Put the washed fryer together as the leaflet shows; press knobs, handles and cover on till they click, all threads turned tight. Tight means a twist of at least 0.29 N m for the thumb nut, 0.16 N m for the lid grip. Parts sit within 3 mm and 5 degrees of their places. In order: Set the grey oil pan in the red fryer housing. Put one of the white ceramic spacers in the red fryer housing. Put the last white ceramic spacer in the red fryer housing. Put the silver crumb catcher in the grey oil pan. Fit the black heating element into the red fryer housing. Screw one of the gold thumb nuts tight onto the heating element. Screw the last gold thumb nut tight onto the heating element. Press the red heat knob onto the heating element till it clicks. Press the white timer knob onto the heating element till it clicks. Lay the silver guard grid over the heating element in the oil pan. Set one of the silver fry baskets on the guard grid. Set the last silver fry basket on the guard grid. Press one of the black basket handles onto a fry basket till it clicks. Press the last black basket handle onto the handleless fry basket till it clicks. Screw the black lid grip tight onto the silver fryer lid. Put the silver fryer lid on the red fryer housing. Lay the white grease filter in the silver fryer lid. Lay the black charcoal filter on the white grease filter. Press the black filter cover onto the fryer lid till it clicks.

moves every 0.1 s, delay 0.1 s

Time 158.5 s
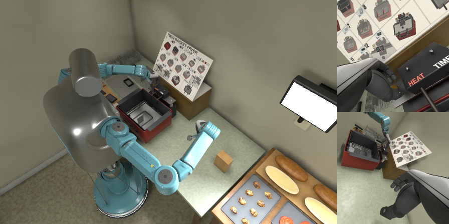C552 R541749411499600501498499600058t515510624i521584625m504583625e499707333 L475785541501600500438500422029t520476625i521432625m504432625e388746538

L493501515t493495499
L488501506t492491498
L482500494t494488498
L492500483t498491498e496501501
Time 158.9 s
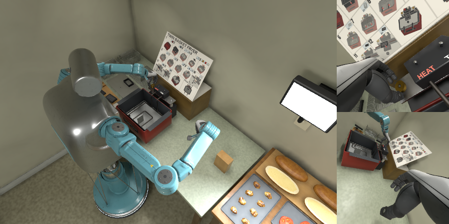C552 R541749411500600500498499600058t515510624i521584625m504583625e499707334 L471785544500600500438500422032t514479625i521432625m504432625e383746539

L507500479t502499500
L520500481t503502501
L524500486t503503501
L520500502
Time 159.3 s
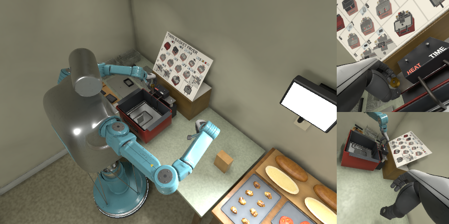C552 R541749412500600500498500600058t515510624i521584625m504583625e499707334 L472785538500600500438501421028t513472624i521429626m504430626e386746538

L511500517
L501500515
L492500505
L488500504
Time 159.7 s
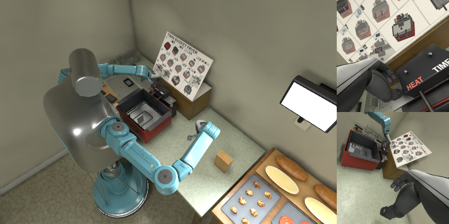C552 R541749411500600500498500600058t515510624i521584625m504583625e499707333 L477785541500600500438500422029t517476625i521432625m504432625e390746537

L487501509
L491501514t495498500
L493501515t493496499
L487501506t492491499
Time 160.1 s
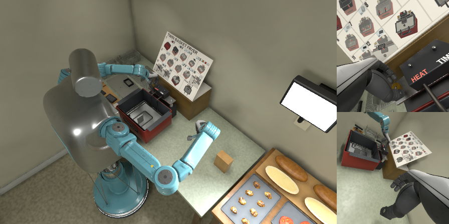C552 R541749411500600501498499600058t515510624i521584625m504583625e499707333 L473785542501600500438500422034t520481625i521432625m504432625e386746539

L482501494t494487498
L491500484e496501500
L507499480t502499500e512500496
L520500481t503502500
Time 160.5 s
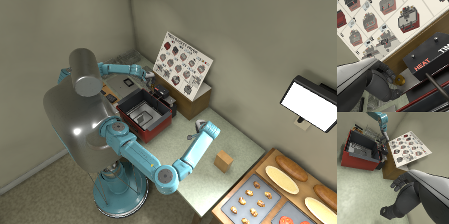C552 R541749412500600500498500600058t515510624i521584625m504583625e499707334 L468785541501600500438500421025t512472624i521431625m504432625e382746540

L524501483
L516500489
L506500495
hold
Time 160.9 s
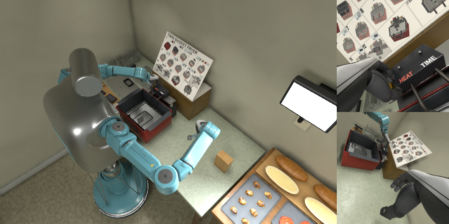C552 R541749411499600500498500600058t515510624i521584625m504583625e499707334 L476785535500600500438500422027t515474624i521432625m504431625e390747536

hold
L498499506
L495498511
L492499512
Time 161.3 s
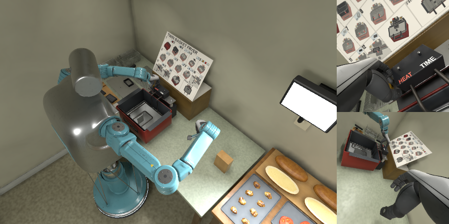C552 R541749411500600500498500600058t515510624i521584625m504583625e499707334 L476785536500600500438500422027t515474624i521432625m504432625e390747537

L490500509
L493500505
hold
hold
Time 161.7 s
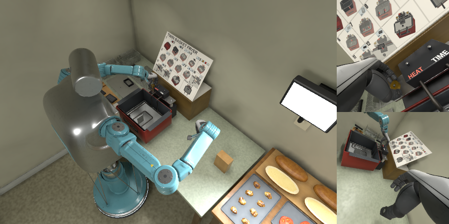C552 R541749411500600500498500600058t515510624i521584625m504583625e499707334 L472785540500600500438500422027t515474624i521432625m504432625e386746538

hold
hold
L500500501500498500500
L500500501500490500500
L500500501500481500500
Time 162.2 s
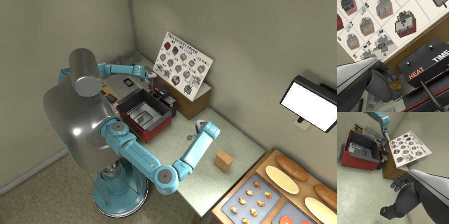C552 R541749411500600500498500600058t515510624i521584625m504583625e499707334 L472785540500600500440500420027t515474624i521432625m504432625e386746538

L500501500500470500500
L500500500500463500500e531503483
L501500500500459501500t501500501
L501500501500459501500e535498480
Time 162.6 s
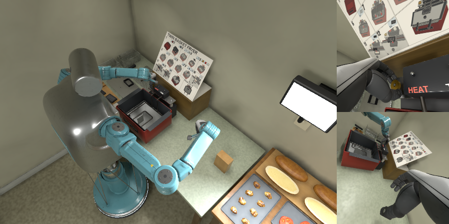C552 R541749411500600500498500600058t515510624i521584625m504583625e499707334 L472785540501600500482500402028t515475624i521432625m504432625e395748533

L501501499500461500500e533478493
L500500500500463500500e530458504
L499498502501470500500e524461503
L499499502500479500500e516476499
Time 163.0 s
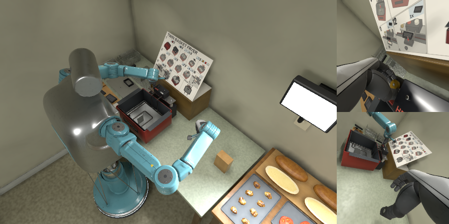C552 R541749411500600500498500600058t515510624i521584625m504583625e499707334 L472785541500600500537500407028t515475625i521432625m504432625e409740529

L500500500500489500500
hold
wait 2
Lt500493499i500504500m500505500
Le500495502
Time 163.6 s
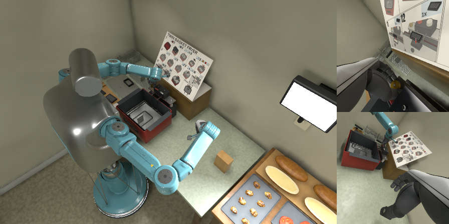C552 R541749411500600500498500600058t515510624i521584625m504583625e499707334 L472785541500600500549500413028t515475625i521432625m504432625e413734529

Lt500497499i500504500m500505500
L499499501t500491498i500504499m500503499
Lt503471489i499516494m500509496
Lt505455477i499526488m501514493
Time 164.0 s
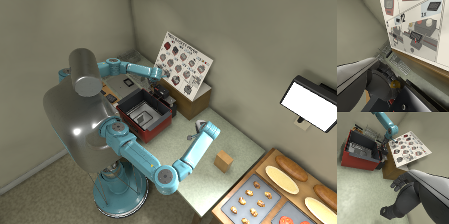C552 R541749411500600500498500600058t515510624i521584625m504583625e499707334 L472785541500600500549500413022t515473625i521436625m504436626e413732529

L500499500500501500500t505455475i499527487m501515493
L499499500500503500500t504457477m501515493e498496503
L498499500500509500500t503460479i500526488e495491509
L498499500500516500500t501463482i499524490m501514494e490487514
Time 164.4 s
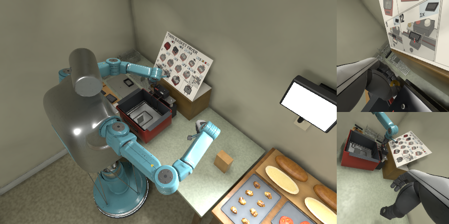C552 R541749411500600500498500600058t515510624i521584625m504583625e499707334 L473785541500600500548500412016t518468624i521437624m504437625e413732529

L498499500500528500500t500468485i500520492m501512495
L498499500500542500500t499472489i501518494m501510496
L497499501500551500500t498475491i500515495m501509497
L497499502500553501500t497478492i499513496m500508497
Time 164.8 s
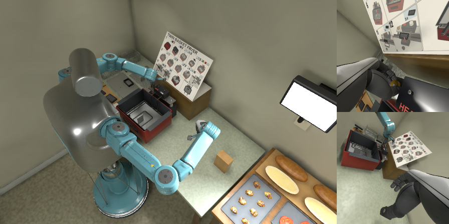C552 R541749411499600501498499600058t515510624i521584625m504583625e499707334 L472785540501600500510500400016t518469624i522438625m504437625e405728537

L497499502500548501500t497480493i499510496m500507497
L497499502500538500500t496482494i500509497m500506497
L497499503500530500500t496483494
L498499503500527500500t496480493i499511496m501507497e479492509
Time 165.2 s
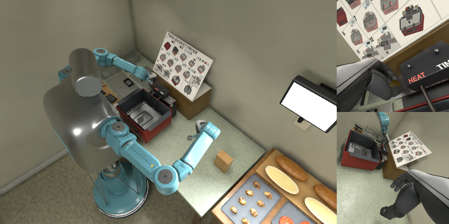C552 R541749411499600501498499600058t515510624i521584625m504583625e499707333 L472785540500600500446500416017t518469624i521437625m504437625e390725545

L498499504501526500500t497476491i499514495m501509497
L498499504501526500500t498472489i498516494m500510496
L499499505500520500500t498471488i499517494m500511496
L499499505500510499500m500511495
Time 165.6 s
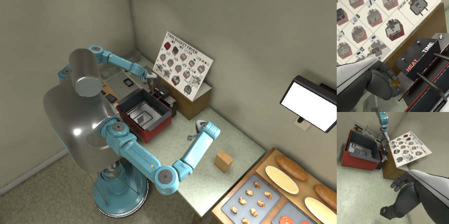C552 R541749411499600501498499600058t515510624i521584625m504583625e499708334 L472785540500600500418500443017t517469624i522437625m504436625e383723548

hold
Lt497473489i498515494m501510496
Lt497474490i498514495m501509496
L499499505500508501500t496476491i498512495m500508496
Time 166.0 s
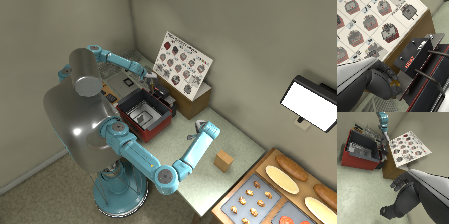C552 R541749411500600501498499600058t515510624i521584625m504583625e499708334 L472785540500600500413500451017t517469624i522438625m504437625e381722549

L499500505500523501500t496477492i499512496m500508497e492490503
L499499505501525500500t496478492i499511496
L499499505501514499500
hold
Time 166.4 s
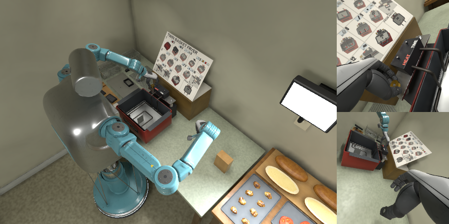C552 R541749411500600501498499600058t515510624i521584625m504583625e499707334 L472785540499600499404499473017t517470624i521438625m504436625e379720549

hold
L500499505501512500500t497477491i499512495
L500499505501521500500
L500499506501516500500
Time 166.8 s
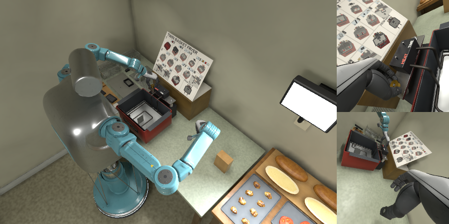C552 R541749411500600501498499600058t515510624i521584625m504583625e499707334 L472785539500600499402499483017t516470624i521438625m504436625e379719550

Lt498473489i499515495m500510495
L501499506500501499500t498471488i499517494m500511495
Lt499470487m501512495
hold
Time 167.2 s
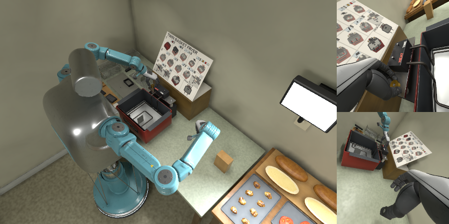C552 R541749411500600501498499600058t515510624i521584625m504583625e499707334 L472785539500600499400500497017t516469624i522438624m504437625e378719550

L501499505501500500500t498477492i498512496m501508497
Lt499492498i499504499m499503499
Lt500501500i500499500m499500500
Lt500501500m499499500
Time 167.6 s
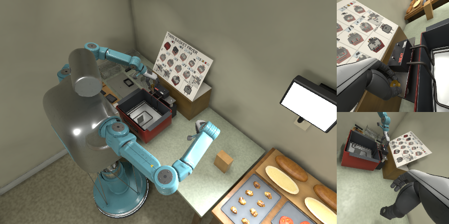C552 R541749411500600501498499600058t515510624i521584625m504583625e499707334 L472785540500600499400500497018t516470624i522438625m505436625e378719550

Lt499501500i500498500m500498500
Lt498501500i500498500m500497500
Lt498501500i500498500m500497500
Lt498501499i500498500
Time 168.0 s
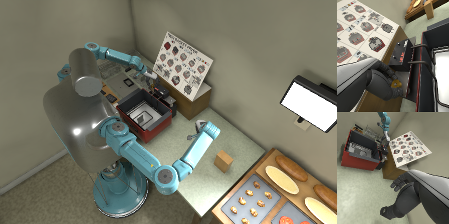C552 R541749411500600500498500600058t515510624i521584625m504583625e499707334 L472785541500600500400500497024t518473625i522435625m504434625e378718550

hold
Li500500499
Li500501500
hold
Li500501500
L500500499500496500500t500499500
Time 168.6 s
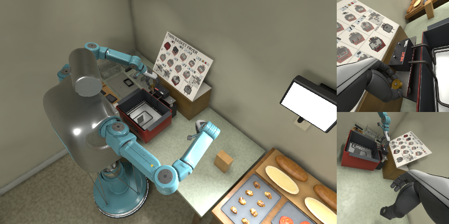C552 R541749411500600500498500600058t515510624i521584625m504583625e499707334 L472785541500600500400500497027t516475624i522434625m504432625e378718550

L500500499500490500500
L500500499500477501500
L500500499500463500500
L500500500500454500500
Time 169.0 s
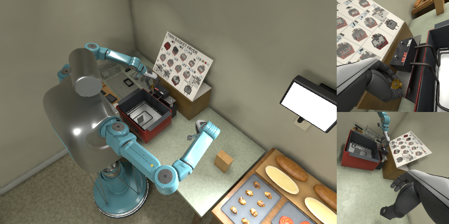C552 R541749411500600500498500600058t515510624i521584625m504583625e499707334 L472785540499600500402499480026t516474624i522434625m504432625e379719550

L501500500500446500500
L501499500500444499500
L502499500501451499500
L501500500501462500500e532506486
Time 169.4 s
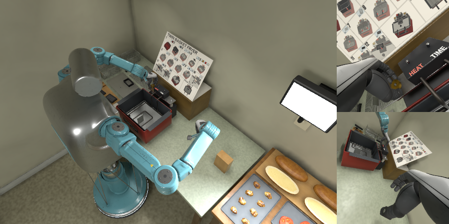C552 R541749411500600500498500600058t515510624i521584625m504583625e499707334 L472785540500600499441499419026t516474624i522434625m504432625e388725546

L500501500500473501500
L500501500500482501500
hold
Lt501499500
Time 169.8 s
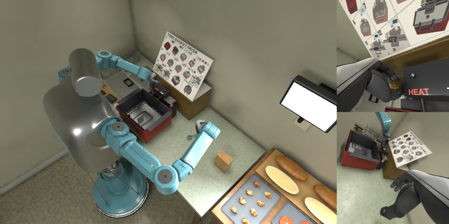C552 R541749411500600500498500600058t515510624i521584625m504583625e499707334 L472785541500600500480500402026t516475624i522434625m504432625e399728541

L500500500500500500500
hold
Lt501499500
Lt499500500i499502501m500504500
L501500500t499501500m500505500
Li499503501m500505500
Lt500494499i499502499m500501499
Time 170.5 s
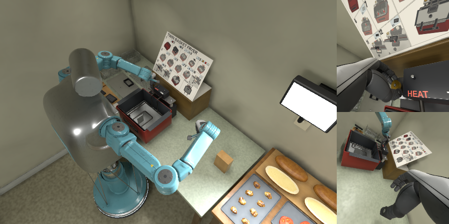C552 R541749411500600500498500600058t515510624i521584625m504583625e499707334 L472785540500600500482500402024t515475624i521435625m504435625e399728541

Lt502473492i499516494m501507497
Lt505456479i499527487m501513493
L500500500500501500500t507451473i499532484m501517492
L500500501500503500500t506453473
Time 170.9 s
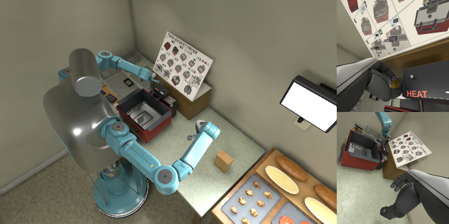C552 R541749411500600500498500600058t515510624i521584625m504583625e499707334 L472785540500600500482500402018t516471624i520438625m504437624e399728541

L498500501500507500500t504457476m501518492
L498500501500514500500t502460479i499528487m501516493
L498500501500519500500t500464483i499524489m501515494
L497500501500517500500t498470487i499520492m500511496
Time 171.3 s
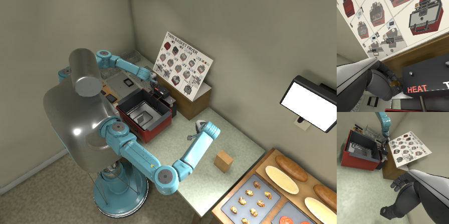C552 R541749411500600500498499600058t515510624i521584625m504583625e499707334 L473785540500600500468500405015t519469623i521439625m504438624e397727542

L497500501500516500500t497476491i498515494m500508497
L497500502500520501500t496482494i497511496m500507497e484492508
L497500503500524501500t495487496i499508497m501505498
L496500503500526500500t495489497i499507498m501506498
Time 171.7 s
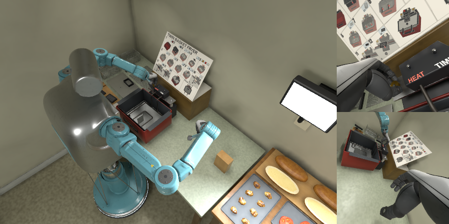C552 R541749411499600501498499600058t515510624i521584625m504583625e499707333 L473785540500600500443500418016t518470624i522439625m503437625e391726545

L496500504501526500500t495487496i499508497
L497500504501526500500t496483494i499510496m501507497
L497500504500522500500t496478492i499514495m501509496
L498500505500512500500t496476491i499515494m501510496
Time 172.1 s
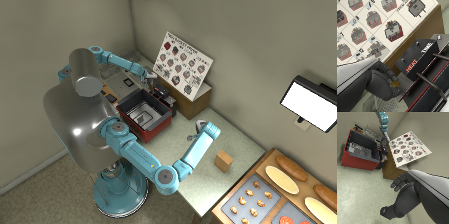C552 R541749411499600501498499600058t515510624i521584625m504583625e499707334 L472785540500600500417500445017t518470624i522439625m504437625e383724548

L498500505t497473489i499517493m500511495
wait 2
Lt497484495i498509497m501506498
Lt500497500i499501500m501501500
Lt500501500i499499500m501499500
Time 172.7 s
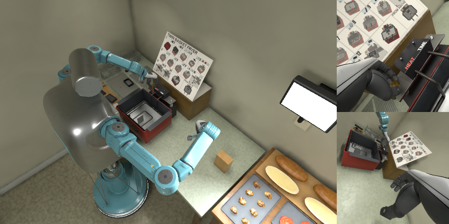C552 R541749411500600501498499600058t515510624i521584625m504583625e499707334 L472785539500600499413500451016t518470624i523440624m504437625e381723548

Lt500501500i500499500m500498500
Lt499501500i500498500m500498500
Lt498502500i500498500m500497500
Li500498500
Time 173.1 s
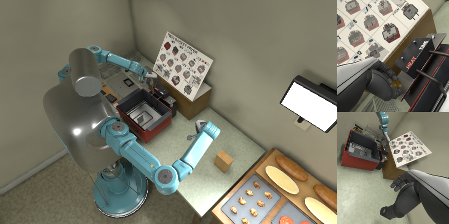C552 R541749411500600500498500600058t515510624i521584625m504583625e499707334 L472785540500600500413500450022t520473624i523437625m504435625e381723549

Lt498501499i500498499
Lt498500499i500499500
Lt498500499
hold
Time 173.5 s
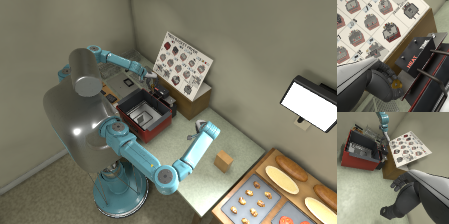C552 R541749411500600500498500600058t515510624i521584625m504583625e499707334 L472785541500600500413500450026t518475624i523434625m504433625e381723549

Li500501500
L500500500500499500500t499499500
L500500501500496500500t500498500
L499500500500486500500e508500498
L499500500500468500500
L499500499500456500500
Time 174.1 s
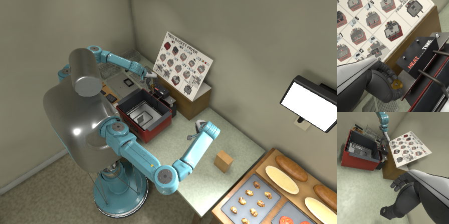C552 R541749411500600500498500600058t515510624i521584625m504583625e499707334 L471785541500600500418500442026t517475624i523435625m504433625e382723548

L499501499500456500500e533508487
L499500499500463500500t501499500
L499500500501473500500
L499500499500483501500
